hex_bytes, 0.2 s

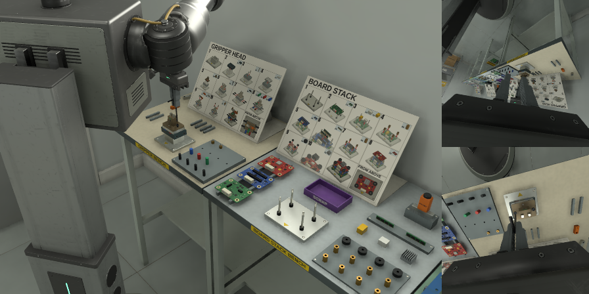R -174 735 1432, 0 100 0, -67 0 75, 4. L -599 667 1446, 69 71 -17, 24 0 97, 22. Base. Camera 1774, -1 54 84, 100 1 0

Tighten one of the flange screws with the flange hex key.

7FE7FA82D80981B7FFFFD800800800800800800CDA800800800
